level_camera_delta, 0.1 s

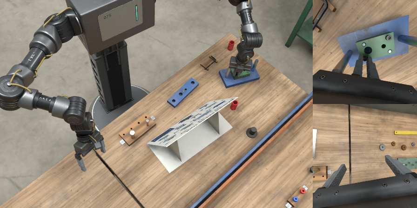R -251 1407 509, 12 91 -40, -58 -26 -77, 110. L 458 1611 1078, 0 100 0, 98 0 -21, 12. Base. Camera 1679, 1 88 48, 100 -1 0

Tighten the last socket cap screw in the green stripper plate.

R501500500 L501500501500557500489 B500500500
